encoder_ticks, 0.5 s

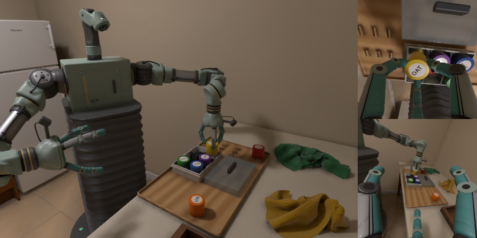R joints 43 40 -26 93 -75 92 -164, 472 -123 1066, -14 99 -7, 96 11 -27, 142, tips 0 -82 147, 71 41 147, -71 41 147. L joints 73 70 -75 115 -132 112 -22, 412 375 904, 0 0 -100, 86 -50 0, 48, tips 0 31 146, 28 -16 146, -27 -16 146. Torso joints 351. Base. Camera 1115 -216 1384, -80 48 -37, 52 86 -1
2532,2504,1751,3110,1195,3093,178,142,0,-82,147,71,41,147,-71,41,147,2876,2841,1197,3362,541,3317,1801,48,0,31,146,28,-16,146,-27,-16,146,351,0,0,2048

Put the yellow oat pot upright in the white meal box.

2532,2505,1752,3110,1195,3093,178,142,0,-82,147,71,41,147,-71,41,147,2817,2833,1191,3348,528,3249,1832,33,0,20,143,15,-9,142,-13,-8,141,351,0,0,2048
